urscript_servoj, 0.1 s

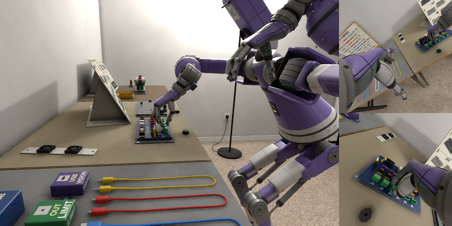R joints 128 10 -95 95 -125 83 -91, 561 81 40, 0 0 -100, 100 0 0, 6, tips 15 35 124, 24 56 125, 5 56 125, -11 43 56. L joints 148 97 -61 127 100 -100 31, 348 367 259, 0 0 -100, -100 0 0, 96, tips 15 12 123, 21 -106 124, 4 -106 125, -13 -107 122. Torso joints 280. Base. Camera 633 942 317, -10 -96 -26, -99 10 1
servoj([2.2332, 0.1735, -1.6606, 1.6622, -2.1840, 1.4475, -1.5911]) # right
rq_move(239) # right
set_thumb([0.015, 0.035, 0.124]) # right
set_index([0.024, 0.056, 0.125]) # right
set_middle([0.005, 0.056, 0.125]) # right
set_ring([-0.011, 0.043, 0.056]) # right
servoj([2.5809, 1.6943, -1.0693, 2.2200, 1.7489, -1.7506, 0.5472]) # left
rq_move(0) # left
set_thumb([0.015, 0.012, 0.123]) # left
set_index([0.021, -0.106, 0.124]) # left
set_middle([0.004, -0.106, 0.125]) # left
set_ring([-0.013, -0.107, 0.122]) # left
set_torso([0.280])
set_base([0.000, 0.000, 0.0000])

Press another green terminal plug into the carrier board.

servoj([2.2358, 0.1724, -1.6575, 1.6605, -2.1794, 1.4495, -1.5949]) # right
rq_move(255) # right
set_thumb([0.015, 0.042, 0.121]) # right
set_index([0.023, 0.052, 0.124]) # right
set_middle([0.005, 0.052, 0.123]) # right
set_base([0.000, 0.000, 0.0001])
